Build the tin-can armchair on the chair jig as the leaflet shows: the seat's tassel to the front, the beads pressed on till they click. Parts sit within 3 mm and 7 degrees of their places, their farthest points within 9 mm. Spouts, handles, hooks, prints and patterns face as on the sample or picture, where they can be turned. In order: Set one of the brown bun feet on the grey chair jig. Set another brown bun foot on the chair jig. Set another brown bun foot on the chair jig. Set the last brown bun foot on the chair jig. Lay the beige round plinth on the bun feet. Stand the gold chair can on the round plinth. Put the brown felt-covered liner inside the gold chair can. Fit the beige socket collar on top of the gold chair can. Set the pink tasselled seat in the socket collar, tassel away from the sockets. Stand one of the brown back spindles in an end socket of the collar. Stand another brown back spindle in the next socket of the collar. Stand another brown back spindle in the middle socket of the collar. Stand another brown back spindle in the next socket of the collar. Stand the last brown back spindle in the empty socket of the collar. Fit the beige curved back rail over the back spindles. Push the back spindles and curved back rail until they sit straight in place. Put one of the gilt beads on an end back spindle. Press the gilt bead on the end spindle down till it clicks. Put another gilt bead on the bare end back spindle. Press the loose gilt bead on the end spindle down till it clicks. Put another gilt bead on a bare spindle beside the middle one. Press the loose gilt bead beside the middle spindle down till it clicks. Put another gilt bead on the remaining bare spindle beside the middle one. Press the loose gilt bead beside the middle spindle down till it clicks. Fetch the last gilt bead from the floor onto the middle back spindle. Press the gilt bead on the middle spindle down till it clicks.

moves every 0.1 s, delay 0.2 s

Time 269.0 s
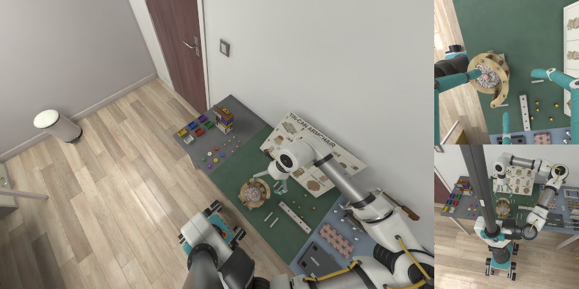C564 R558688292498600497600502497106t500440699i551530699m449530699e611618224

R497495498500546499500
R496496498500546499500
R496498497500545499500
R495499497500545499500e494485492
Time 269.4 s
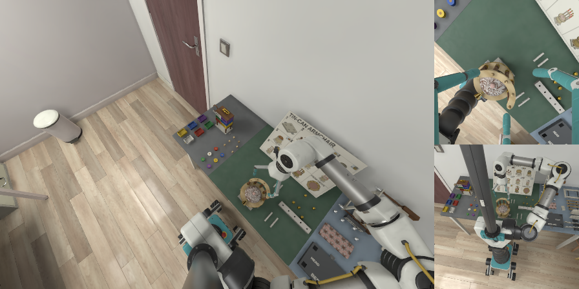C564 R557686292498600498579500439109t500439699i552530699m447531699e609611221

R496500497500546499500e493484492
R496501498500546499500e493484492
R497502498500546499500
R498503499500545499500
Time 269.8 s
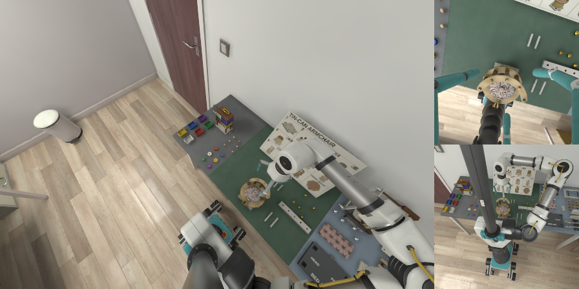C564 R556686291498600499535500406109t500439699i552531699m447531699e606606218

R498503499501544499500
R497503499501541500500
R498502500500535500500e494489494
R498502500500529500500
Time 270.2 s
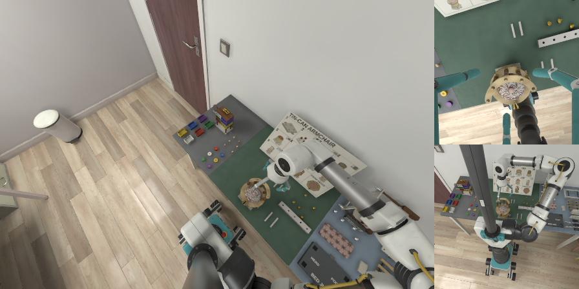C564 R556688291499600500488500401109t500439699i552531699m447531699e604602217

R499501500500524500500
R498501500500523500500
R499501500500523500500
R498501500500523500500
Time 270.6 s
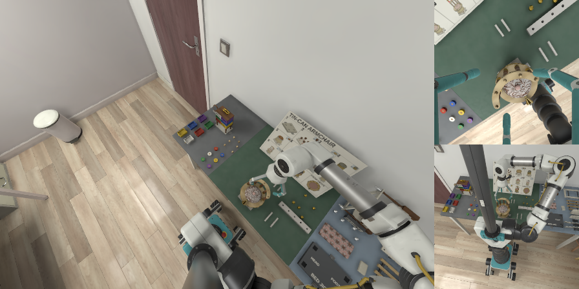C564 R556688291499600501454500411109t500439699i552531699m447531699e602598216

R498501500500522500500
R498501499500521500500
R499501500500515500500
hold
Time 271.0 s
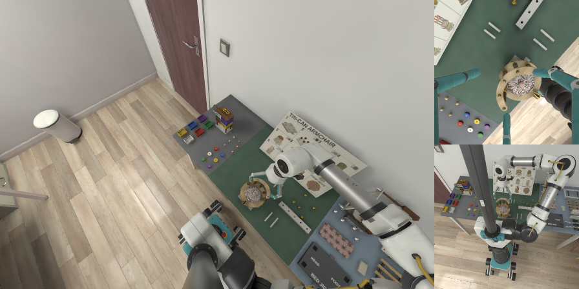C564 R556689291499600501431500427109t500439699i552531699m447531699e600596215

hold
R498499500
hold
hold
hold
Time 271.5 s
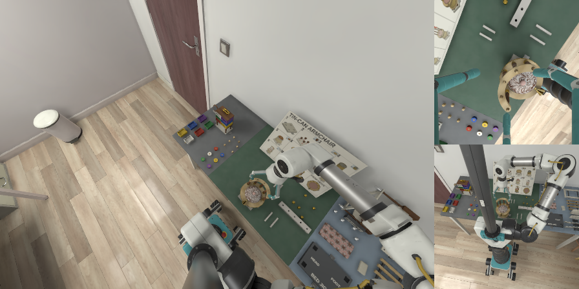C564 R556689291499600501424500435109t500439699i552530699m447531699e599595215

R498502500500498500500
R497504499500497500500
R497506499
R498505500
